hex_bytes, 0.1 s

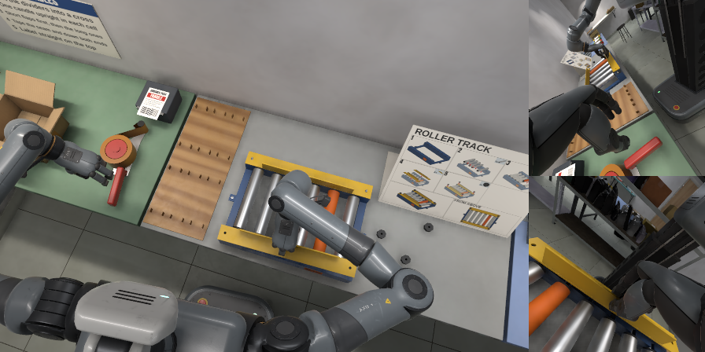R 63 1104 220, 0 100 0, -24 0 -97, 0, tips 17 38 123, 24 52 125, 6 52 124, -14 43 56. L -487 1012 390, 0 100 1, -98 -1 21, 43, tips 17 -17 124, 26 -76 125, 6 -76 125, -13 -40 66. Base. Camera 1221, -1 93 36, 100 1 0

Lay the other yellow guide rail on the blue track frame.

7F580680D7F481D81CFFF8008008008008008008008008008008008008008008008008008008DA800800800800800800800800800800800800800800800
